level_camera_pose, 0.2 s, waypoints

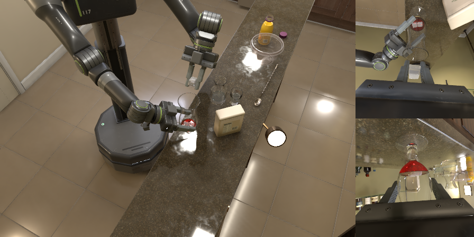R 25 944 690, 87 47 15, -17 1 99, 73. L 34 777 720, -27 79 -56, 90 0 -43, 24. Camera 2038, -2 80 60, 100 2 0
R506736422587547515483501599073 L509694430473579444590500457024

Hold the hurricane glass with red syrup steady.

R506736422587547515483500599070 L507699427474579444591500457022
